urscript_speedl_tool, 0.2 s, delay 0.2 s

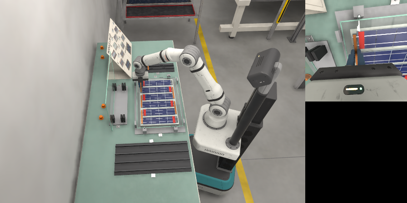R -86 1276 1132, 0 100 -1, 100 0 5, 7. Base. Camera 1322, 0 79 61, 100 0 0

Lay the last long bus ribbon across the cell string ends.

speedl(in_tool([0.000, 0.000, 0.002, 0.00, 0.00, 0.00]), a=5)
rq_move(204)
set_base([0.000, 0.000, 0.00])
